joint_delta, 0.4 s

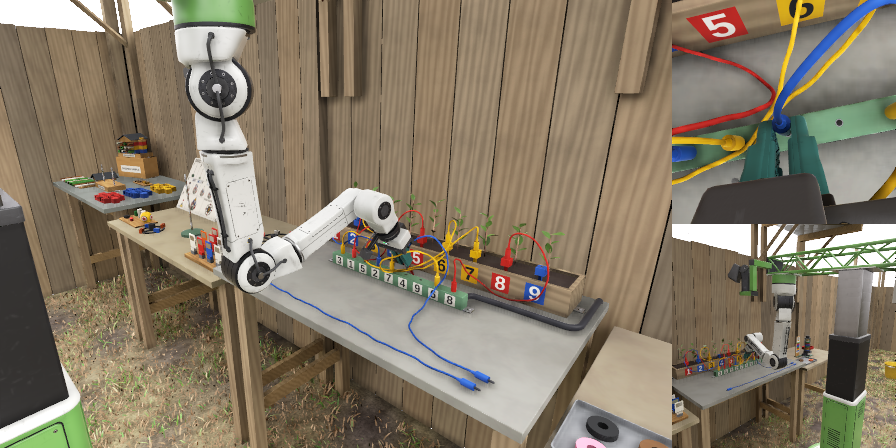R joints 37 -2 -30 115 2 -77 -5, 797 -105 91, 59 -2 -80, -3 -100 0, 12. Torso joints 571. Base. Camera -93 -712 538, 68 67 -30, 70 -72 -2

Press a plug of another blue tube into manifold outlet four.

R500498500499500502500488 B500500500
